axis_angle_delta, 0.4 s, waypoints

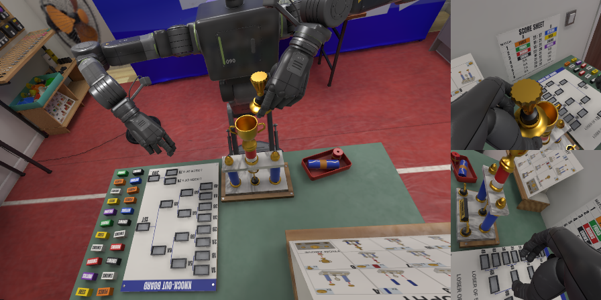R 421 -269 1132, 0 0 -100, 64 77 1, 38, tips 15 20 124, 23 73 125, 6 73 125, -10 40 66, -21 39 59. L 440 47 1279, -13 -48 -87, -97 26 0, 35, tips 15 -11 124, 15 -78 125, 6 -46 62, -10 -42 56, -22 -42 51. Base. Camera 831 22 1641, -59 -15 -80, 0 98 -18

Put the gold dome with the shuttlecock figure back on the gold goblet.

right position: 0.1 -0.1 -0.1; gripper: 3.8; thumb: 0.0 0.0 0.0; index: 0.1 -0.1 0.0; middle: 0.0 0.0 0.0; ring: 0.0 0.1 -0.1; little: 0.0 0.0 -0.1
left position: 1.1 -4.3 -2.5; rotation: -0.97 0.19 0.14 0.2; gripper: 2.0; thumb: 0.2 -2.4 -0.4; index: 0.3 2.4 -0.5; middle: 0.0 0.0 0.0; ring: 0.0 0.0 0.0; little: 0.0 0.0 0.0
base: 0.1 0.0 0.0
